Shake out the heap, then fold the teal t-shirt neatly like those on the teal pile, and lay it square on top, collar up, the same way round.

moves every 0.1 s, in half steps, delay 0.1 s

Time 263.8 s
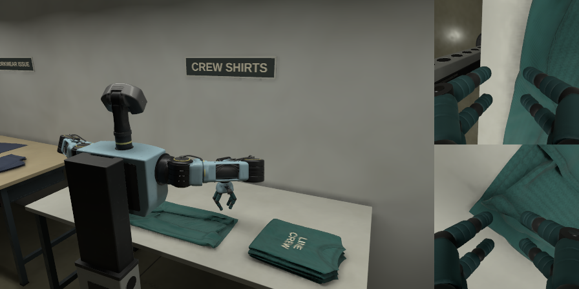C517 R507686601500600499403500476030t518477631i519523631m481523631r481477631e532610531 L383680604488595472531530590034t519526631i519475631m481475631r481525631e316608616

R516512532500544500500
R516512532500544500500
R517512530502544499500
R516514528502544499500
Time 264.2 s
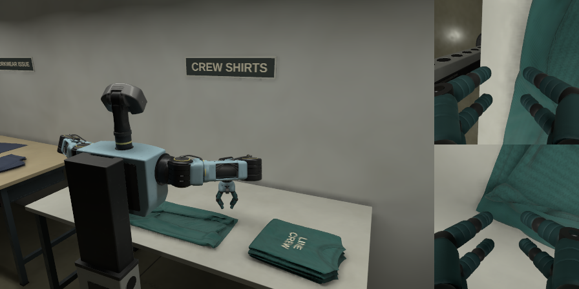C517 R510688607500600499400500502030t518477631i519523631m481523631r481477631e530611536 L383680604488595472531530590034t519526631i519475631m481475631r481525631e316608616

R514516524502542499500
R513520523502542499500
R510522520502542499500
R508528516502540499500
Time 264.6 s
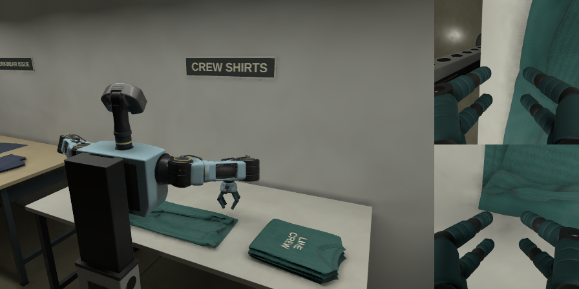C517 R512691612500600500404500528030t518477631i519523631m481523631r481477631e529613540 L383680604488595472531530590034t519526631i519475631m481475631r481525631e316608616

R505532511502534499500
R505544506500522500500
R502552504e488518517
R501550502e488516517
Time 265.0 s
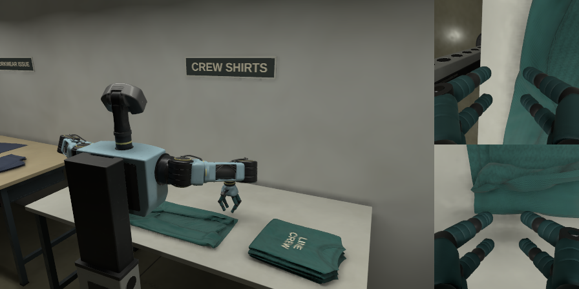C517 R513697614500600500411500545030t518477631i519523631m481523631r481477631e527616542 L383680604488595472531530590034t519526631i519475631m481475631r481525631e316608616

R500540500
R501522497
R499510498502500499500
hold
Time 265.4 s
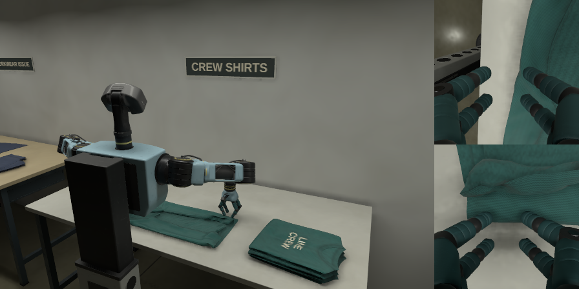C517 R514704614500600499411500545030t518477631i519523631m481523631r481477631e525619545 L383680604488595472531530590034t519526631i519475631m481475631r481525631e316608616

hold
R499498498
hold
R497498493
R494500487
R490500478
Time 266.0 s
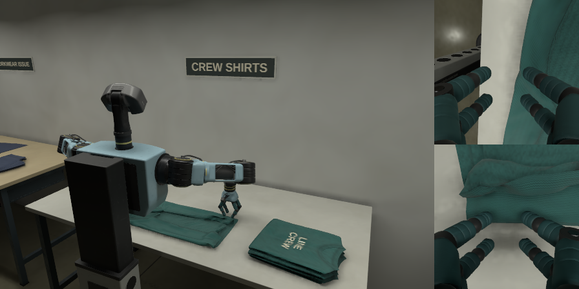C517 R514704614500600500411500546030t518477631i519523631m481523631r481477631e525619544 L383680604488595472531530590034t519526631i519475631m481475631r481525631e316608616

R487500469
R482500462
R479502457
R478502455
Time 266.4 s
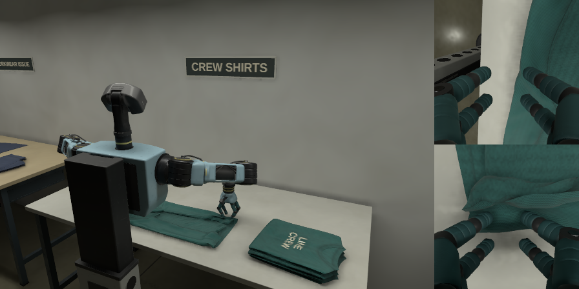C517 R512704610500600500411500546030t518477631i519523631m481523631r481477631e527618541 L383680604488595472531530590034t519526631i519475631m481475631r481525631e316608616

R478500455
R477500453
R476498454
R475498452
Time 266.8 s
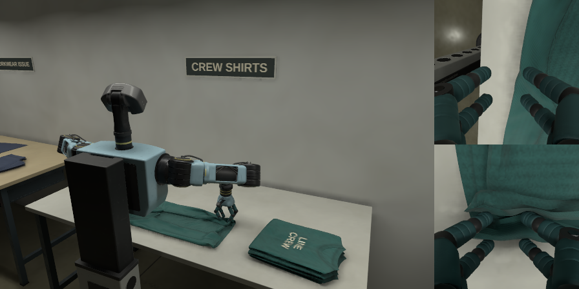C517 R508705602500600500411500546030t518477631i519523631m481523631r481477631e529618535 L383680604488595472531530590034t519526631i519475631m481475631r481525631e316608616

R477498453
R477500453
R478498455t500499500e507494477
R478494459e507488479
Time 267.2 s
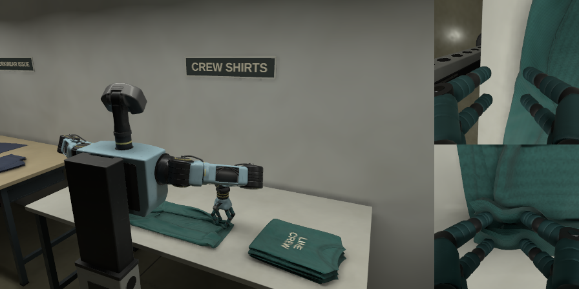C517 R504705594500600500411500546030t518477631i519523631m481523631r481477631e531618530 L383680604488595472531530590034t519526631i519475631m481475631r481525631e316608616

R479486461i500501500m500501500r500499500
R483476464t500499500
R483468464t500498500i500502500m500502500r500498500
R483462466
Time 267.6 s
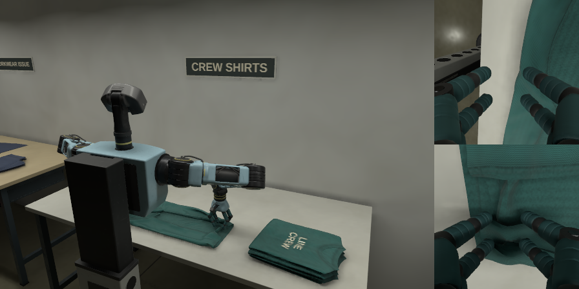C517 R500703587500600500411500546031t518476631i519524631m481523631r481476631e532616525 L383680604488595472531530590034t519526631i519475631m481475631r481525631e316608616

R483462466t500497500i500503500m500503500r500497500
R481468465t500498500
R481474465t500497500i500503500m500504500r500497500
R480478463
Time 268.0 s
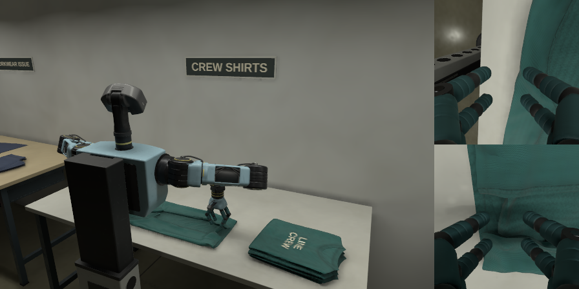C517 R498696581500600500411500546037t518473631i519526631m481526631r481474631e533613520 L383680604488595472531530590034t519526631i519475631m481475631r481525631e316608616

R479480461t500497500i500504500m500504500r500496500
R476480460i500503500r500497500
R476482458t500496500i500504500m500504500r500496500
R473484458t500497500
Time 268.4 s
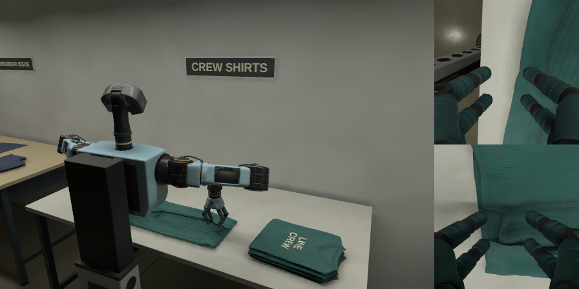C517 R494693575500600500411500546043t518471631i519529631m481530631r481471631e534612515 L383680604488595472531530590034t519526631i519475631m481475631r481525631e316608616

R473486458t500497500i500503500m500503500r500497500
R474490459
R478492464t500498500i500503500m500502500r500497500
R482496471i500502500r500498500
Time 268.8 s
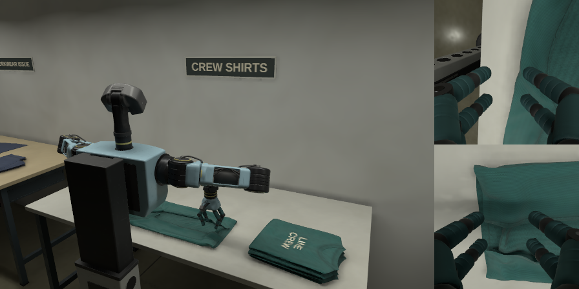C517 R490690568500600500411500546049t518467631i519532631m481533631r481468631e534612510 L383680604488595472531530590034t519526631i519475631m481475631r481525631e316608616

R485496478
R491498486
hold
hold
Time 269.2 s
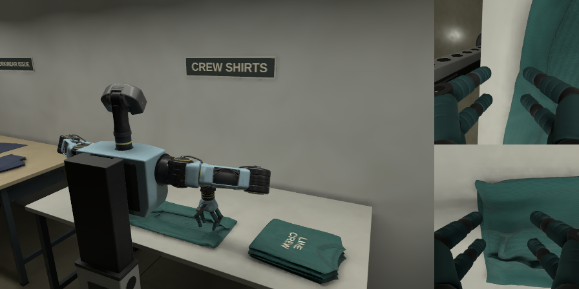C517 R487689564500600500411500546051t518466631i519534631m481534631r481466631e534612508 L383680604488595472531530590034t519526631i519475631m481475631r481525631e316608616

hold
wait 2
R497500499 B500499500
R494500501 B500498500
R492500502 B500496500
